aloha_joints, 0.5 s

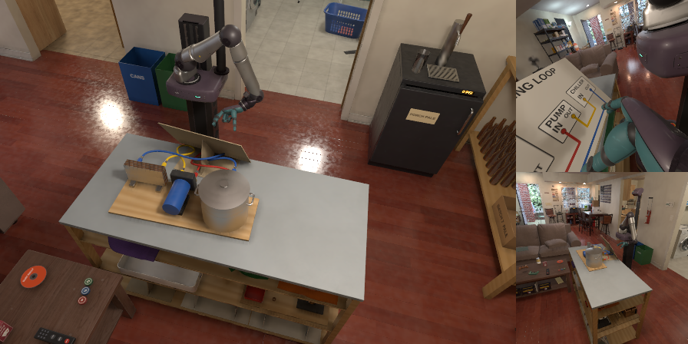R joints -74 53 12 108 131 -83 58, 262 267 144, 81 -8 -58, -10 -100 0, 96, tips 15 -12 123, 24 106 124, 6 106 125, -10 40 66, -21 39 59. Torso joints 750. Base. Camera 1560 707 1325, -65 -12 -75, -23 97 4
[-1.299, 0.923, 0.215, 1.879, 2.294, -1.448, 1.004, 1.00, 0.015, -0.012, 0.123, 0.024, 0.106, 0.124, 0.006, 0.106, 0.125, -0.010, 0.040, 0.066, -0.021, 0.039, 0.059, 0.750, 0.000, 0.000, 0.000]

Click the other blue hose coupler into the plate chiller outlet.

done
